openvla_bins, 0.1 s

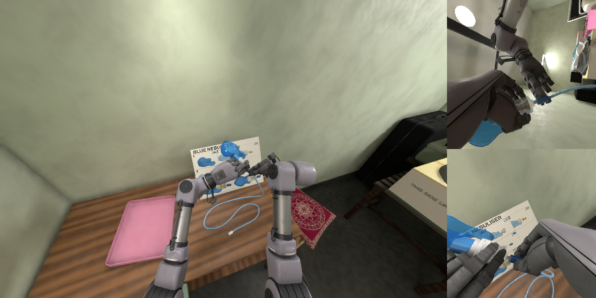R 127 95 648, -71 40 59, 43 -42 80, 8, tips 12 30 126, 21 51 126, 5 54 126, -11 41 63, -27 38 57. L 81 73 635, 65 -34 68, -60 32 73, 28, tips 15 -27 123, 23 -70 125, 5 -70 124, -12 -43 56, -28 -40 51. Base. Head 6 40. Camera 793, 0 -77 -64

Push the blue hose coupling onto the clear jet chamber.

127 127 127 128 128 128 0 128 128 128 128 128 128 128 128 128 128 128 128 128 128 128 129 129 128 128 128 128 36 128 128 128 128 128 128 128 128 128 128 128 128 128 128 128 128 128 128 128 128
